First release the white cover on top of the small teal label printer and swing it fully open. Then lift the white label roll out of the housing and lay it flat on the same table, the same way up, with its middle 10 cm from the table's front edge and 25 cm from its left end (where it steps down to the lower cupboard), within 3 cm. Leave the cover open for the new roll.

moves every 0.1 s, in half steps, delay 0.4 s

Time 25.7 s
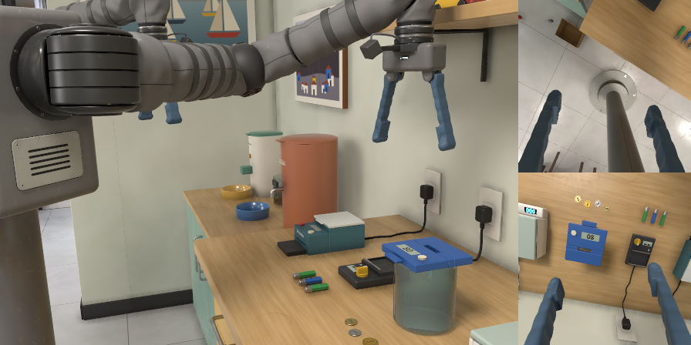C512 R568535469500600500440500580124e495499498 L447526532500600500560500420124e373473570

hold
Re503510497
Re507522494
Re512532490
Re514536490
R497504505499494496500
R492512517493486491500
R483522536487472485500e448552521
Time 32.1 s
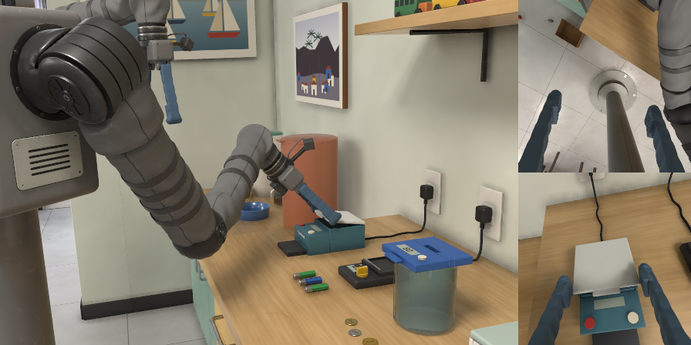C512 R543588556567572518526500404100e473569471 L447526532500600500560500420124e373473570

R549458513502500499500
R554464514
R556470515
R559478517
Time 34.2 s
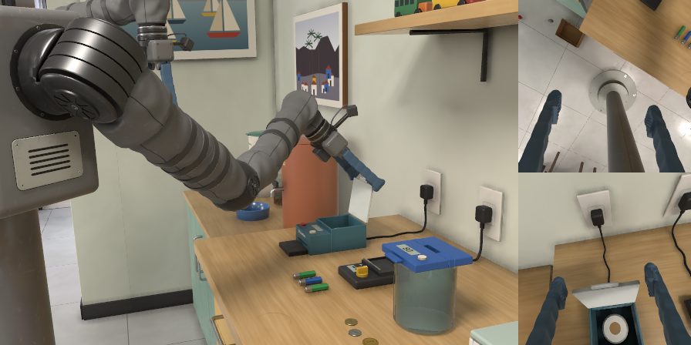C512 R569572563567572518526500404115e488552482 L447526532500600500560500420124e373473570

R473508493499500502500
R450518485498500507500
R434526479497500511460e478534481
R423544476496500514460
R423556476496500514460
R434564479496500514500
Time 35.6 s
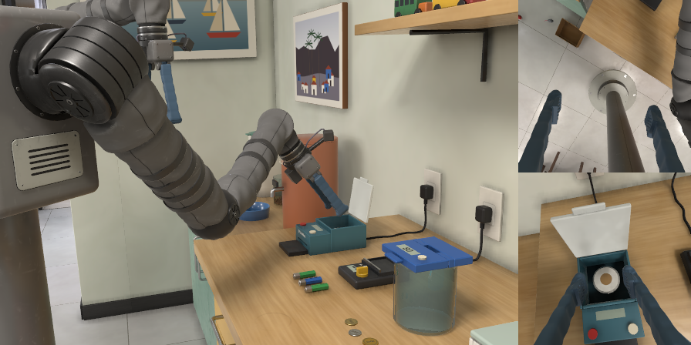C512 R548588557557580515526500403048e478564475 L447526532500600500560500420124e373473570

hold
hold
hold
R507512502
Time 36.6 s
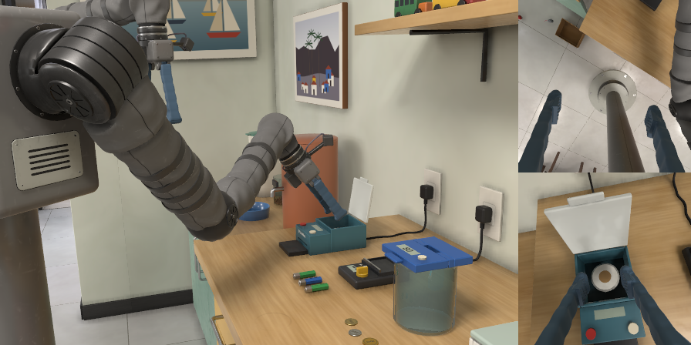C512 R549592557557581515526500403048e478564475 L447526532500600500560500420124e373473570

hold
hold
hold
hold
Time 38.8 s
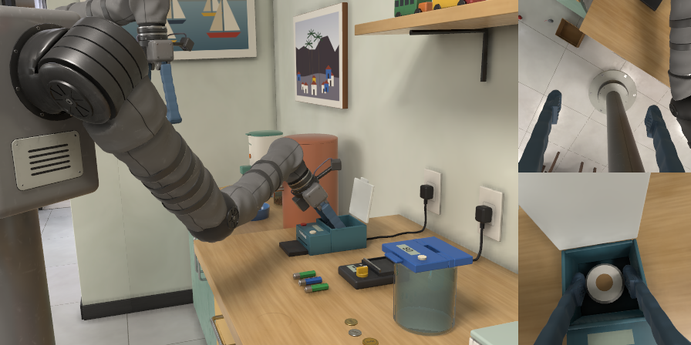C512 R552605558556581516526500404054e478564475 L447526532500600500560500420124e373473570

R500490500
R500474500
R500448500
R498430501
R496424501e514488506
R494430500
R489448497
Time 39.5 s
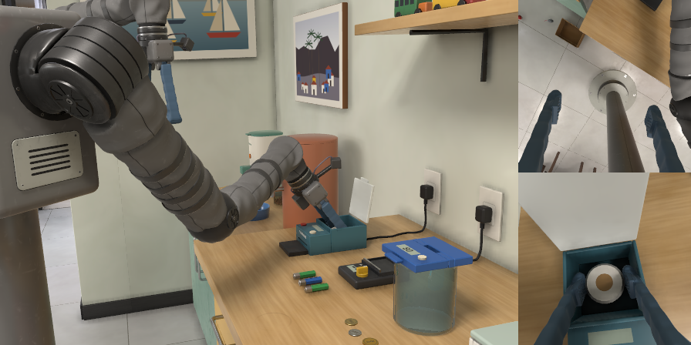C512 R552602558556581516526500404054e478564475 L447526532500600500560500420124e373473570

R482466495
hold
hold
R498498499
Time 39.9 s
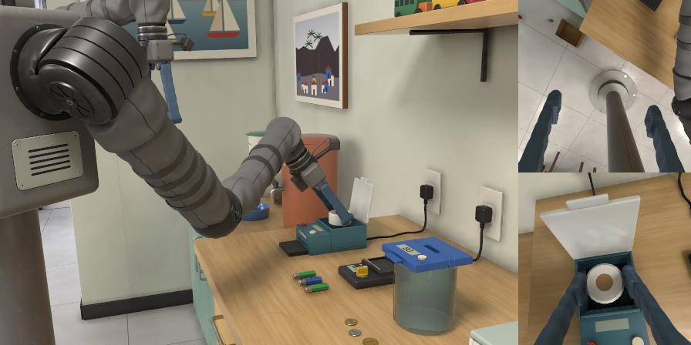C512 R551591558556581516526500404054e480562476 L447526532500600500560500420124e373473570

hold
hold
hold
R487500491500496500500
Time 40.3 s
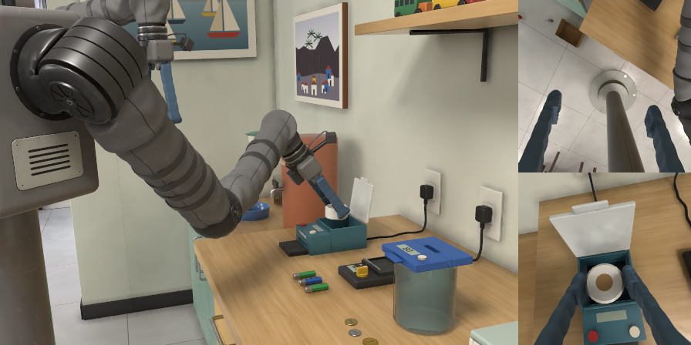C512 R549588557556581515526500404054e479563476 L447526532500600500560500420124e373473570

R470500482500492500500
R444500464500486500500
R421502450498480501500e472556437
R400502435499474502500e465564421
R388504426497472503500e462566411
R378504422499470502500e459562406
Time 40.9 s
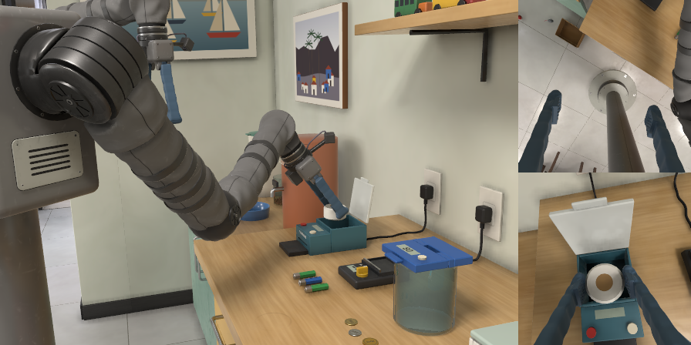C512 R547588556556581517529500404054e477566472 L447526532500600500560500420124e373473570

R376504421499468502500
R375508419499468502500
R378512420499468502500
R388524426498470501500e457536398
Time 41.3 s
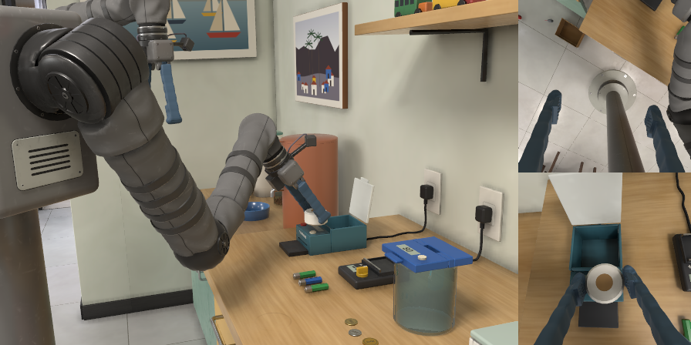C512 R531589545553581525543500409054e471577458 L447526532500600500560500420124e373473570

R403538436498472501500e457530398
R427554454500476500500e461522407
R450564470500480500500
R470564482500484500500
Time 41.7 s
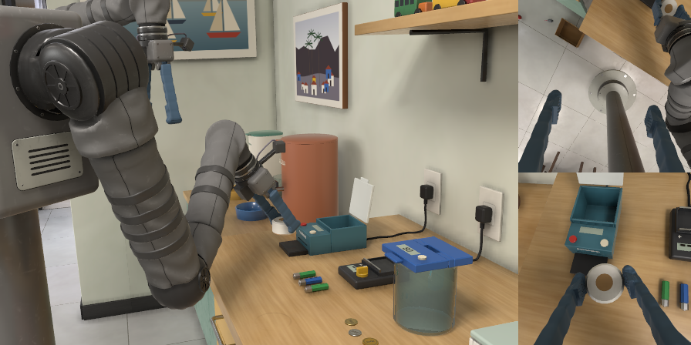C512 R510590532547581534558501419054e463585441 L447526532500600500560500420124e373473570

R480558489502486499500
R488546495502488499500
R495536497
hold
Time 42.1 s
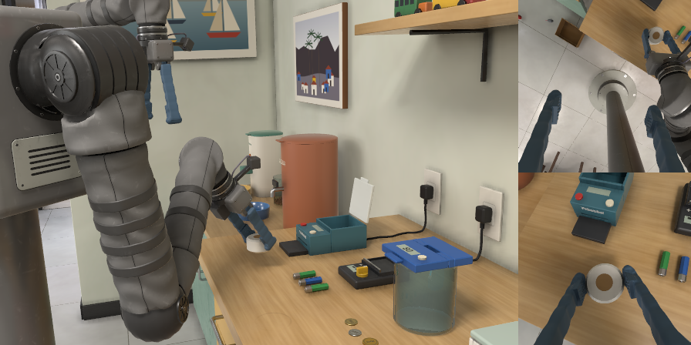C512 R499598525542581540569500427054e457588427 L447526532500600500560500420124e373473570

R499510498500498500500
hold
hold
R500500500500500500526
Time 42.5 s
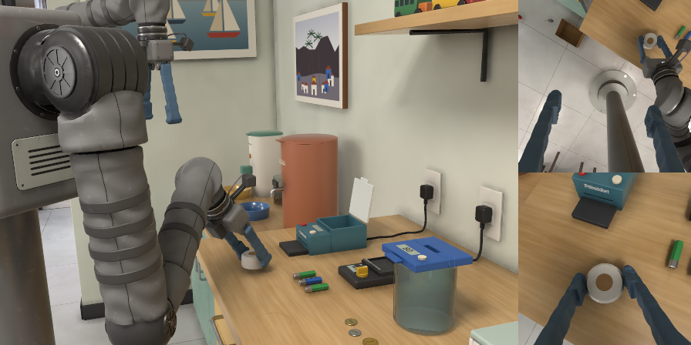C512 R497606524540581543573500432054e455589422 L447526532500600500560500420124e373473570

hold
hold
hold
hold
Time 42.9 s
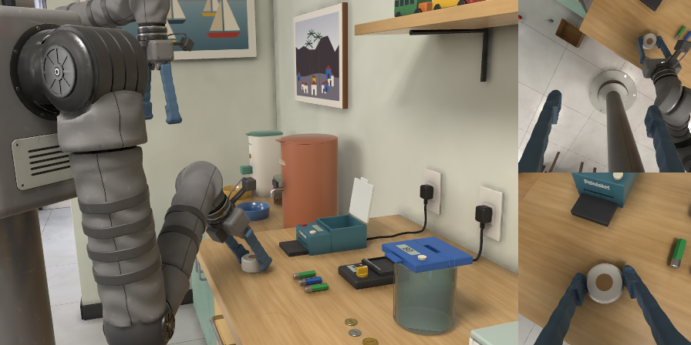C512 R497607523540581543573500432054e455589421 L447526532500600500560500420124e373473570

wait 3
R500498500
R500486500
R499472498
R496448495
R492428492500500500540
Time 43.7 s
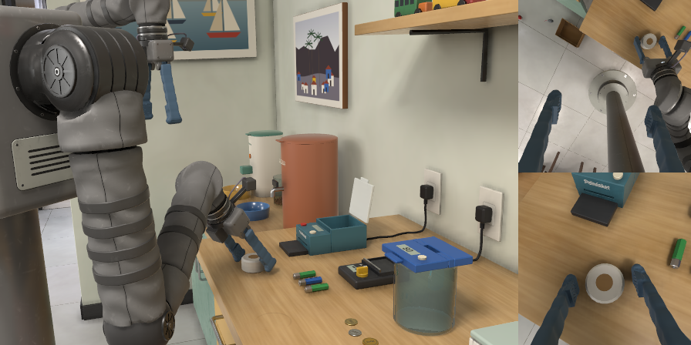C512 R497607524540581543573500432080e455589421 L447526532500600500560500420124e373473570

R485408485500500500540
R482404480500500500540
R479410479500500500540e552490535
R482422480498500501540e553488535
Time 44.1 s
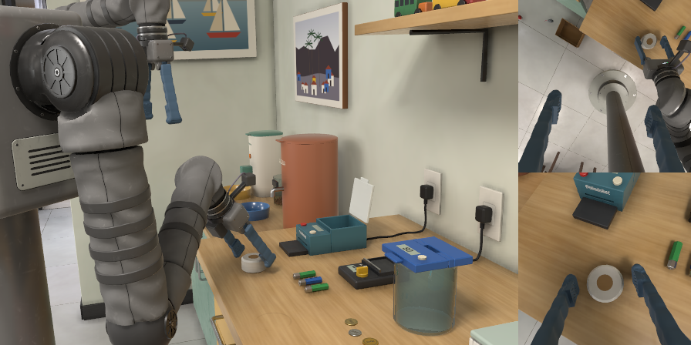C512 R496601523540581543573500432080e457589424 L447526532500600500560500420124e373473570

R485442485498500501528e546488531
R489458491
hold
R497490497
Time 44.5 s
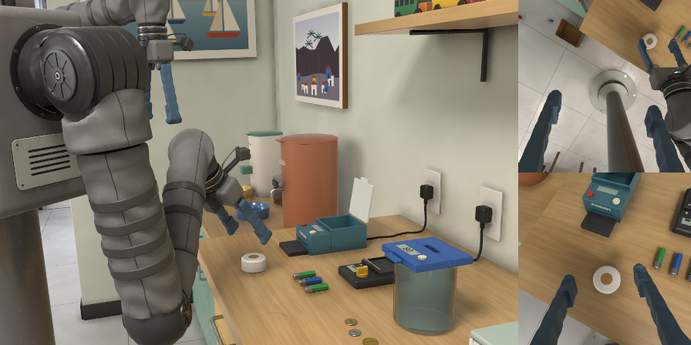C512 R493586520540580544573500432109e464587429 L447526532500600500560500420124e373473570

hold
hold
R500500500
hold
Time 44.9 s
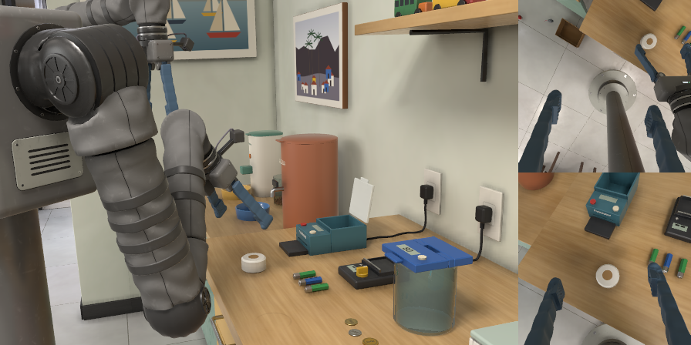C512 R492579518540581543573500432124e468586432 L447526532500600500560500420124e373473570

hold
hold
hold
hold
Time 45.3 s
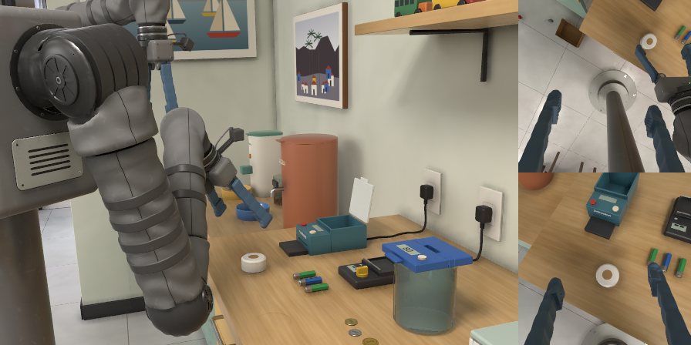C512 R492579518540581543573500432124e468586432 L447526532500600500560500420124e373473570

hold
hold
hold
hold
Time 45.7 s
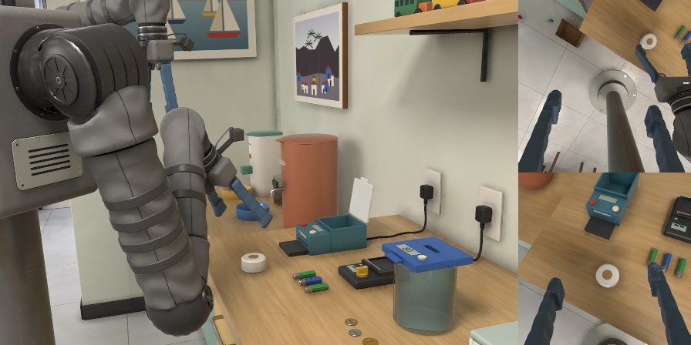C512 R492579518540581543573500432124e468586432 L447526532500600500560500420124e373473570

hold
hold
hold
hold
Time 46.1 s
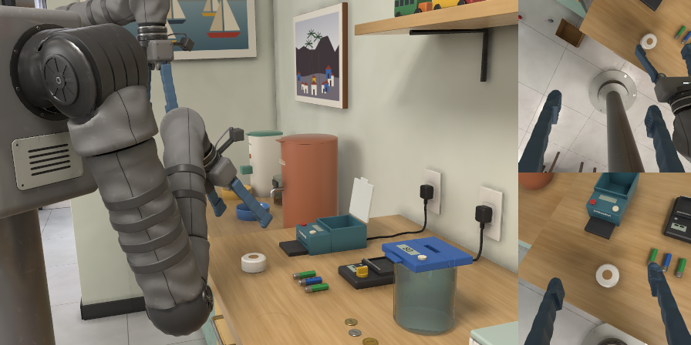C512 R492579518540581543573500432124e468586432 L447526532500600500560500420124e373473570

done
